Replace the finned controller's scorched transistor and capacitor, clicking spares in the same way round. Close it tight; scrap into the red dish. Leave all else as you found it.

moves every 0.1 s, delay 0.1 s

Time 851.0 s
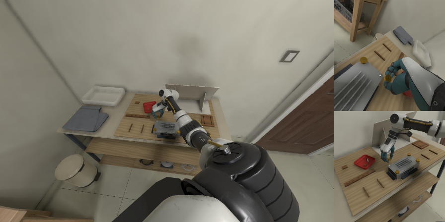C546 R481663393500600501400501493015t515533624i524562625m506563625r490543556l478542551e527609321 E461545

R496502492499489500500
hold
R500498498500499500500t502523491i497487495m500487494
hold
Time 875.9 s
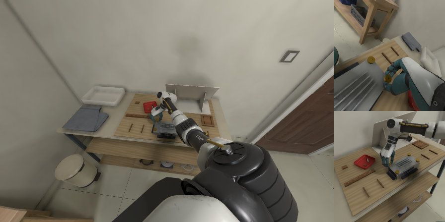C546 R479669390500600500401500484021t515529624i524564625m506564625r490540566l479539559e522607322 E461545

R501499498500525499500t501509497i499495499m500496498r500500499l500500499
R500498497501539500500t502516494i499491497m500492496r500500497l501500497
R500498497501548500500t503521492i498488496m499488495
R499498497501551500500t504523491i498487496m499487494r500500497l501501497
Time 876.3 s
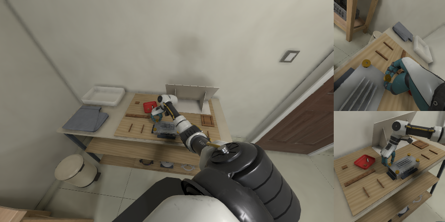C546 R479669390501600500401501516017t514532624i524564625m506563625r490540564l479539558e528615314 E461545

R499498497501551500500t505527489i498485495m499485493r500500497l501500497
R499497497501551500500t506530487i498483495m499484493l500500498
R499497498501552500500i497483494r500500497l500500498
R498498498501553500500t506529487l500500498
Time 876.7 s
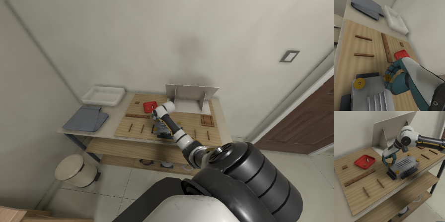C546 R479669390500600499435501576015t514533623i525563625m506562625r490540561l479539555e528625300 E461545

R498498498501554500500t505526489i497485495m500487494r500501497l500501498
R498498499500556499500t504524490i498486495m500489495l500501498
R498498499500558499500t504522491i498487495m501490495
R498498499500559499500t504520493i498488496m500491496r499501499l500501499
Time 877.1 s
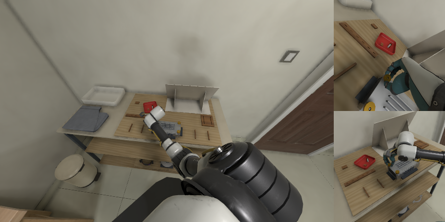C546 R479669390499600499513501599015t514533623i524563625m505561625r490541557l479540552e511625295 E461545

R498498500500559499500i498489496m500491496
R499497500500553499500r500501499l500501499
R499497500500545499500
R499498500500540499500t504523491i498489496r500502499
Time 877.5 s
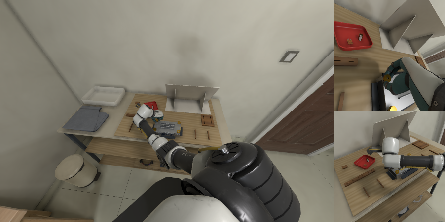C546 R479669391499600500573501569015t514532624i524563625m506561625r490542556l478541551e499617302 E461545

R500497500500528499500
R500497499500514499500t505525490i498488496m500489495
R500497499t506526489i498487495
Rm500488494
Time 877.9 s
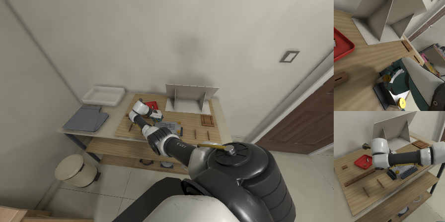C546 R479669391500600500593500536015t513532624i524563625m506561625r490543556l478542551e491606310 E461545

Ri498486495
Rt503518494i499491497m500492497
R500497500500497500500t500504499i500498500m500498500
R500497500500491500500t499499500i500502500m500502500
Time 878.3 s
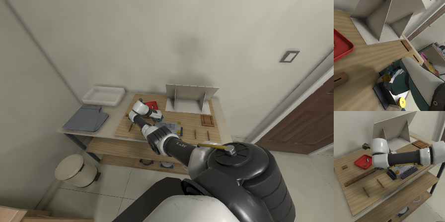C546 R479669390500600500594500535015t514532623i524563625m506561624r490543556l478542551e491606311 E461545

R500497500500478500500t500497500i499504500m500504500
R500498499500466500500t500494500i499506500m500506500r500499501l500500501
R501498498500457500500t501494500i500505500m500506500r500498504l500499504
R501498498500451500500i500502500l501497504
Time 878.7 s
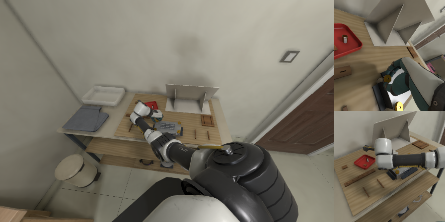C546 R479669391500600500581500558024t514528624i523567625m506566625r490543556l478542551e496614304 E461545

R501498498500447499500r500499506l500499504
R500498498500446500500l500500503
R500498499500446500500r500500504l500500503
R500498499500447501500
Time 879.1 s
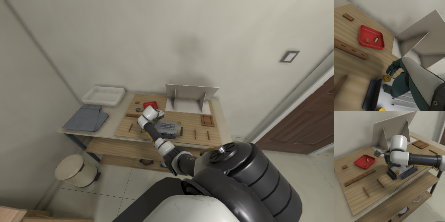C546 R479669391501600499525501597031t515524624i523569625m506570625r490541562l478540556e510625295 E461545

R500499499500447501500r500500502l501500502
R500499499500447501500
R500498499500447501500r500499501
R500498499500448501500r500499501l500499501
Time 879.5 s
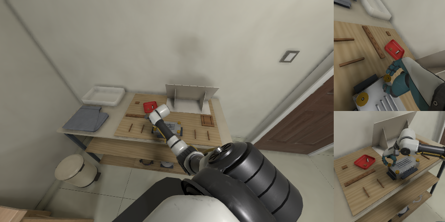C546 R479669390501600500446500584031t515524624i523569625m506570625r490541565l479540559e528625300 E461545

R500498500499448500500
R500498500499449500500
R500497500499451501500
R499497499499457501500
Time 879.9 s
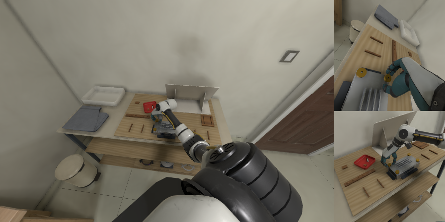C546 R479669391502600501407501536031t515524624i523569625m506570625r490540566l478539560e530619310 E461545

R499497499499461501500
R499497499499470500500
R500497498499484500500
hold
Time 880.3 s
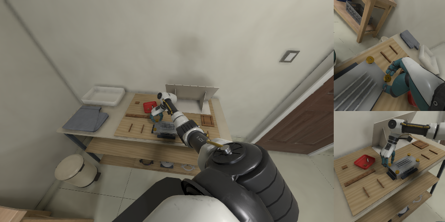C546 R479669391500600501401500484031t515524624i523569625m506570625r490540566l478539560e521607322 E461545

hold
hold
R500498498500500500500
hold
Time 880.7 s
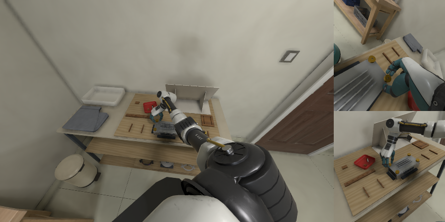C546 R479669391500600500402500480031t515524624i523569625m506570625r490540566l478539560e520605323 E461545

R499498499t500509500i500491500m500496500
R499498499500502500500
R499498498500503500500t500503500i500496500m500496500
R500498498500504500500t500498500i500501500m500496500
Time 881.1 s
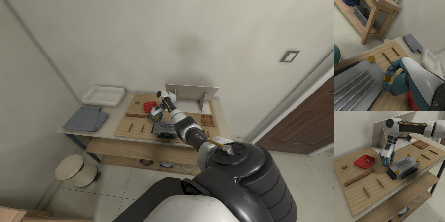C546 R479669391500600500402500480021t515529624i524564625m506567625r490540566l478539560e520605323 E461545

R500498498500505500500m500496500
R500498499501508500500i500499500m500501500
R500498499501519500500t501513497i499493498m500495498r500500499l501501499
R501498498500533500500t503523493i498488497m499491496r500500497l501500497
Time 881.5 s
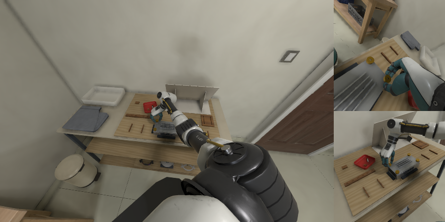C546 R479669391500600500401500488022t515527624i524564625m506564625r490540566l478539560e522608321 E461545

R500498497500544500500t502521493l501500497
R500498498500549501500t503521493i498488496m499491496r500500497l501500497
R499498498501551501500t504523491i498485494m500489495r500500497l501500497
R499498498501552500500t505526489i498484493m500488494r500500497
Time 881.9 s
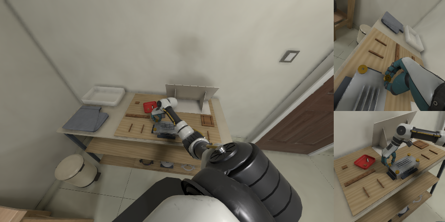C546 R479669391500600499408501540016t514532623i524563625m505563624r490540563l479539556e530619309 E461545

R498498498500551500500t505529487i497483493m500487494r500500497l500500498
R498498499500552500500r500500497l500500498
R499497499500553500500l500501498
R499497499500555499500r500501498
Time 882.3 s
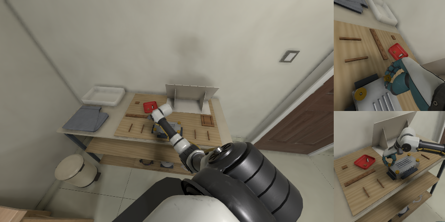C546 R479669390499600499457500590014t513533623i524562625m506562624r491540559l479539553e525626297 E461545

R499498499500557499500t506527488i497484494l500501499
R499498500500559499500t506526489m500488495l500501499
R499498500500560499500t506525489i497485494m500489495r499501499
R499497500500557499500
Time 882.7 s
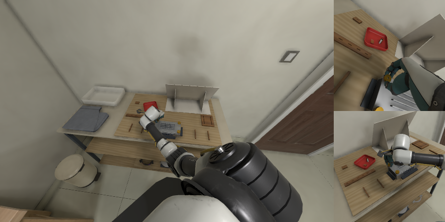C546 R479669391499600500532501595014t513533623i525562625m506562624r491540557l479540552e509625296 E461545

R499497500500549499500t507525490i497486495r499501499l500501499
R499497500499542499500r500502499
R500497499499535499500t507526489
R500497499499521500500
